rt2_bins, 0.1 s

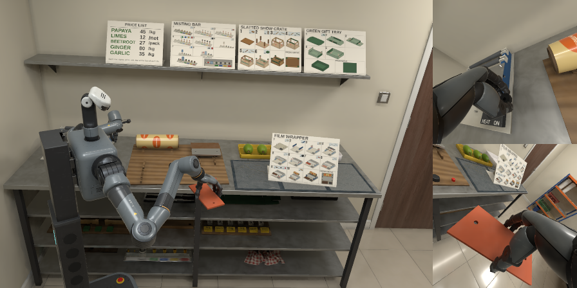R 486 -303 201, -1 0 -100, 100 -1 -1, 84, tips 17 -4 124, 28 97 125, 6 97 125, -17 97 122. L 301 601 140, -1 0 -100, 1 -100 0, 19, tips 17 -28 123, 25 -62 124, 6 -64 124, -14 -42 56. Base. Camera -223 -1484 1131, 48 76 -43, 86 -51 6

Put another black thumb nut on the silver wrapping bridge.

0 128 128 128 128 128 128 70 128 128 128 128 128 128 128 128 128 128 128 128 111 141 128 128 128 142 244 128 128 128 128 128 128 128 128 128 128 128 128 128 128 128
